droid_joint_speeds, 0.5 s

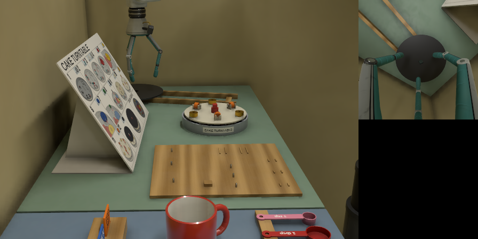R joints 61 75 -62 78 83 -87 17, 499 -663 87, 0 0 -100, 96 -28 0, 94, tips 0 -54 200, 46 27 200, -46 27 200. Torso joints 408. Base. Camera 928 748 459, -36 -87 -35, -92 38 -1

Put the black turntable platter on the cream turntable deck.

[0.03, -0.16, 0.03, -0.26, -0.06, -0.02, 0.30, 0.10, 0.000, -0.056, -0.001, 0.048, 0.028, 0.000, -0.049, 0.027, 0.000, 0.000, 0.000, 0.000, 0.000]
